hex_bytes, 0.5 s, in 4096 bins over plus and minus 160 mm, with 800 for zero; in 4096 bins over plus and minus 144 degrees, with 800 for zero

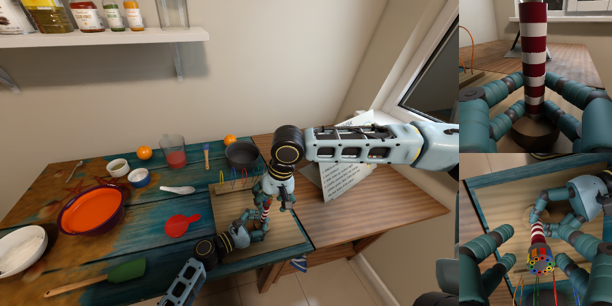R 124 446 295, 0 100 0, -100 0 -5, 45, tips 19 -30 131, 19 31 131, -19 30 131, -19 -31 131. L 117 570 310, 85 2 52, 52 0 -85, 14, tips 19 14 129, 19 -16 130, -19 -16 130, -19 14 130. Base. Camera 1388, 0 65 76, 100 0 0

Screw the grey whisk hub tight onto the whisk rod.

7BE7587FF8008035A79908008008008008008008008008008008008007E68027FF800800800FFF80280F8148008008008007FD8128007FF812800800800
